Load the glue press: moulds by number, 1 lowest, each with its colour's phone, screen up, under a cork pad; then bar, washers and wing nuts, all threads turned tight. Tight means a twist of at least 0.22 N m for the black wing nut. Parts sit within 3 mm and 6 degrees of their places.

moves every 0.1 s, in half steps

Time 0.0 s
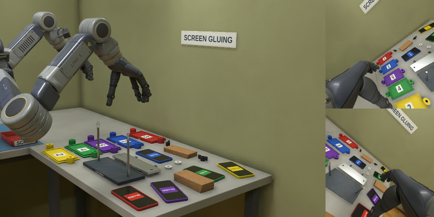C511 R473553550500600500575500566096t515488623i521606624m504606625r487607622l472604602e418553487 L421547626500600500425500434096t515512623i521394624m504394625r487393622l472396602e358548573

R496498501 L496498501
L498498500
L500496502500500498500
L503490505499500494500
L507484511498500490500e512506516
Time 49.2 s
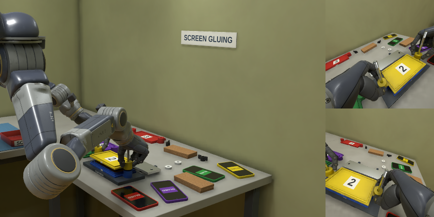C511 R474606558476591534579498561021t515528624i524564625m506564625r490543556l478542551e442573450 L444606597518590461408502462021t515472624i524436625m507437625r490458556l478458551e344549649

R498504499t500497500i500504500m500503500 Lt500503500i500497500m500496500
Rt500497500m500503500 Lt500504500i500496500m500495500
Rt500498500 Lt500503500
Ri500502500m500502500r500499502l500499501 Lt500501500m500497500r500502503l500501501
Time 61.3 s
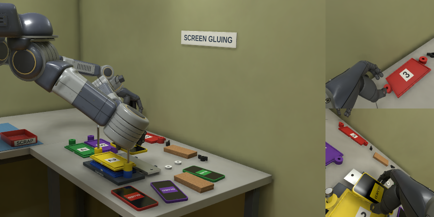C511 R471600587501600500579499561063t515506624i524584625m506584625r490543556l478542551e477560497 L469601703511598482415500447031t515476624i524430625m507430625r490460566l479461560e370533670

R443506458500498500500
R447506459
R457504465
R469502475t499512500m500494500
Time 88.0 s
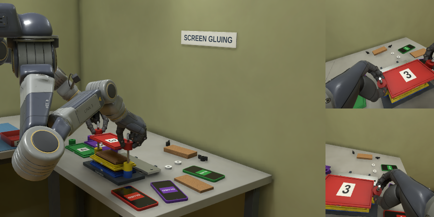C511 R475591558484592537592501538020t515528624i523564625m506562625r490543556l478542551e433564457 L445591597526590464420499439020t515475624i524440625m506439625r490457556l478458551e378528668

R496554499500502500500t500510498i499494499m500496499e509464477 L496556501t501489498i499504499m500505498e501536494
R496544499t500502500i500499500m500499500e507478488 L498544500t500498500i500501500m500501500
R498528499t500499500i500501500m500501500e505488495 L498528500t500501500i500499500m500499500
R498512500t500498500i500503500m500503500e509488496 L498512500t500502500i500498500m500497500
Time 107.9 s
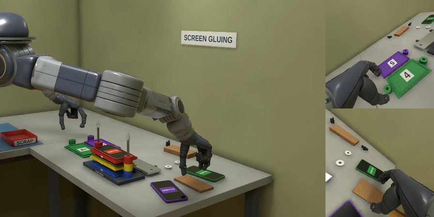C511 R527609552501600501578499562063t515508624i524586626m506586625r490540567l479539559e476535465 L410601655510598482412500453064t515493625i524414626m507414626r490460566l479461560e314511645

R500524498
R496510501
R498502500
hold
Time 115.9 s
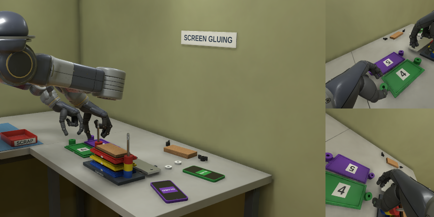C511 R440601617500600499591500541038t515520624i524573625m507573625r490540566l479539559e461540542 L409608655517591462408500460038t515479625i524427626m507427626r490460566l479461560e307536640

R494558493e486524503 L500506498495502497500
R499536494e494516499 L500504500498502499500
R499516496502500500500 L500502498498502499500
R499506496
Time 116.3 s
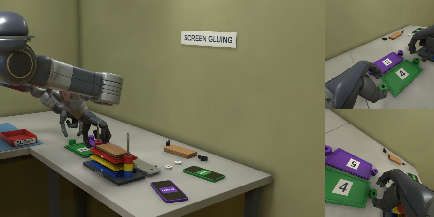C511 R439609617500600500592500539038t515520624i524573625m507573625r490540566l479539559e459544542 L409609655517590459408500461038t515479625i524427626m507427626r490460566l479461560e307539640

hold
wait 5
L501498496
hold
hold
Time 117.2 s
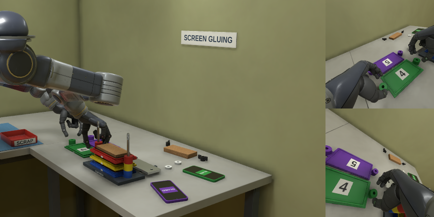C511 R439609616500600500592500539038t515520624i524573625m507573625r490540566l479539559e459544542 L409609655517590459408500461038t515479625i524427626m507427626r490460566l479461560e307539640

hold
R500514498 L497514497500498502500
R500530500t500505500i500497501m500495500 L497532497t500495500i500505500m500505500e506510501
R500536500i500496501 L497536497t500494500i500506500m500506500
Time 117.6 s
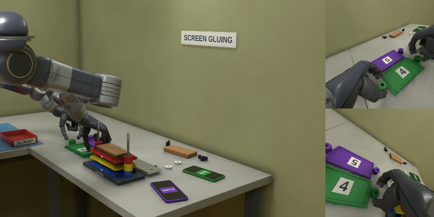C511 R439613617500600500592500539034t515522624i524572626m507571626r490540566l479539559e458545542 L409613655517590460408499460033t515477625i524429626m507429626r490460566l479461560e308540640

R500530498t500505500i500496500m500495500 L499528496t500494500i500506500
R499516496t500504500i500494500m500494500 L500516498t500494500i500506500m500506500
Rt500504500i500494500m500495500 Lt500494500i500506500m500506500
Rt500504500i500495500m500494500 Lt500494500i500506500m500506500
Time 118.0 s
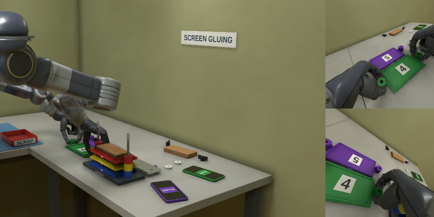C511 R439616617500600500592500539023t515527625i524565626m507565626r490540566l479539559e457548542 L409616655517590460408499460022t516472625i524435626m507435626r490460566l479461560e308543639

Rt500499500i500494500m500499500 Lt500495498i500503499m500502499
Rt500499500i500494500 Lt500488496i499505498m499504497r500500498l500500498
Ri500494500 L500498498t501481494i499507497m499506496r500500497l501500497
R500494498t500506499i500498499m499497499 L500492498i499508497m499507497
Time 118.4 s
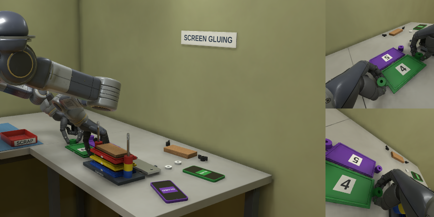C511 R439616617500600500592500539022t515525625i524560626m507564626r490540566l479539559e457548542 L409616655517590460408499460020t515470624i524435625m506436625r490460564l479461558e309543639

R500486498t501511497i499498498m499495498r500500498l500500499 L500484498i499510497m500508497r500500497l501499497
R501476498t501512497r500500497l500500497 L500476498r500500497
R501472498t501511497i499496498m500495498e508482500 L499472496i498510497l501500498
R501480498t501512498i499494499m500494498r500500497l501500497 L499480496r500499497l500500498
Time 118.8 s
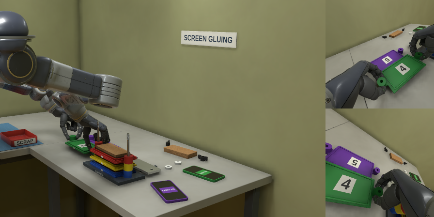C511 R439611617500600500592500540020t515527624i524561625m506563625r490540563l479539557e458545542 L409612655517590460408499460020t515470624i524435625m506436625r490460561l479460555e308541639

R499492496t501513497i499494498m500493497r500500497l501501498 L500490498
Rt501515496i499493498m500492497l501501498 Lr500499497l500500498
R500498498t502517495i499492497m500491496r500500497l500500498
Rt502518495l500500498 Lr500499498l500499498
Rr500501497l500500498
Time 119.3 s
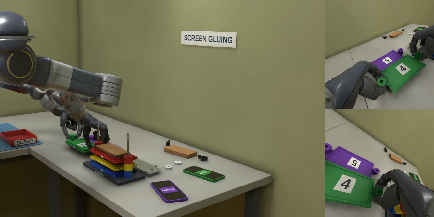C511 R439611617500600500592500539019t515528624i524560625m507563625r491540559l479540554e458545543 L409611655517590460408499460020t515470624i524435625m506436625r490459558l478460552e308540640

Rm499491497l500501498
Lr500499499l500499499e498526490
Le494554477
Rr499501499l500501499 Le496568468
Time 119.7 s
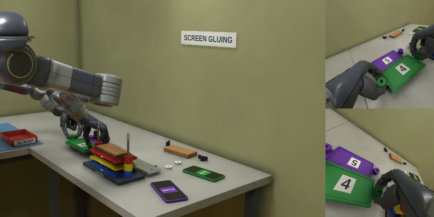C511 R439611617500600500592500539018t515528624i524560625m506563625r491541557l479541552e459545542 L409611655517590460408499460020t515470624i524435625m506436625r490458556l478458551e307545637

Le502572465
Le508572463
Ri498493498r500502499 Le513570462
Le521568460
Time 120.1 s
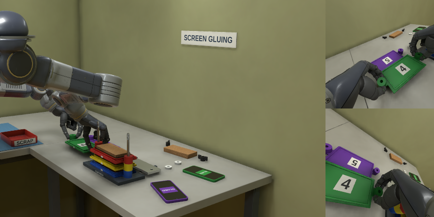C511 R439611617500600500592500540018t515528624i524560625m506563625r490542556l478542551e458545543 L409611655517590460408500460020t515470624i524435625m506436625r490458556l478458551e308561629

Le527566460
R501496498 L501496498e532560463
R507478502 L507478502e531536484
R516456508 L516456508e523502511
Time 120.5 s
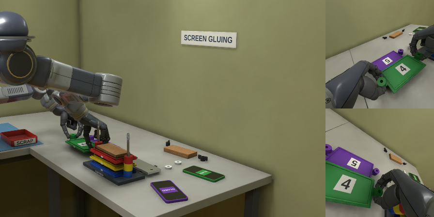C511 R440609617500600500592500540019t515528624i524561625m506563625r490543556l478542551e459544543 L410610655517590460408500460020t515470624i524435625m506436625r490458556l478458551e314573622

R533436500502500501500 L531436501e521478534
R548424484 L548422486e523468544
R562420467504500501500 L560420467e529468544
R569424453505500503500 L567422453e535468543
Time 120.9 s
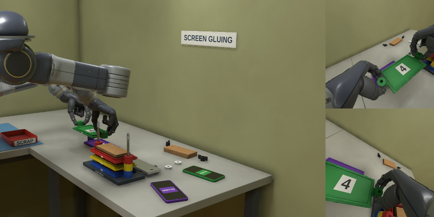C511 R449594615499600502592500540019t515528624i524561625m506563625r490543556l478542551e467537536 L419595653517590460408499460020t515470624i524435625m506436625r490458556l478458551e319567630

R570428442505500503500 L568428442e540470540
R567432437504500501500 L567432438e546472536
R561438430504500501500 L561438430e547472532
R555442421505500503500 L554440423e548474530
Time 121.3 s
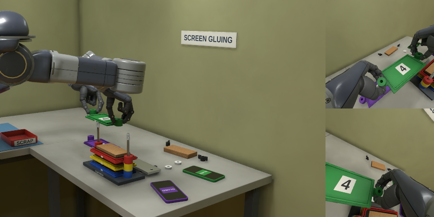C511 R464580602498600505592500540019t515528624i524561625m506563625r490543556l478542551e477530519 L434580640517590460408499460020t515470624i524435625m506436625r490458556l478458551e328561638

R547444413505500503500 L545444413e547476524
R539450404504500501500 L537452405e548478519
R529460396504500501500 L527460399e546484513
R519468392503500503500 L518468395e546486512
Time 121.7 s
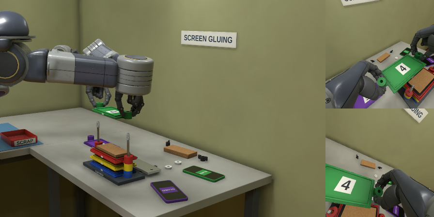C511 R473569582496600509592499540019t515528624i524561625m506563625r490543556l478542551e482527495 L443570620517590460408500460020t515470624i524435625m506436625r490458556l478458551e338556642

R512478394503500503500 L510478397e545492506
R507490402503502503500 L505490402e544498502
R502506423502502501500 L500506424498500500500e532508496
R498518451502500501500 L498520451e515514492
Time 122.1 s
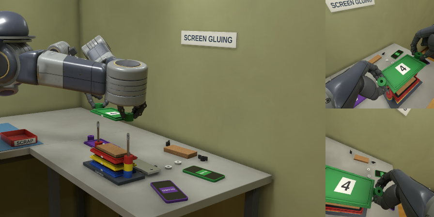C511 R475567562495599512592500540019t515528624i524561625m506563625r490543556l478542551e479529471 L445568600517590460408499460020t515470624i524435625m506436625r490458556l478458551e347555643

R499526478 L499528478e498518492
R499528494 L497530495
R498520500 L496520501
hold
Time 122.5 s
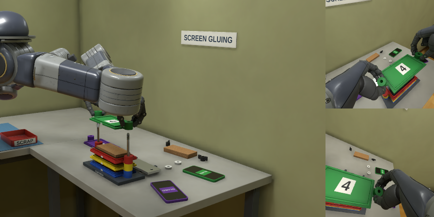C511 R475573559494599512592500540019t515528624i524561625m506563625r490543556l478542551e477533467 L444573597517590459408499460020t515470624i524435625m506436625r490458556l478458551e347559641

hold
hold
hold
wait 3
R498514499 L498512500501500498500
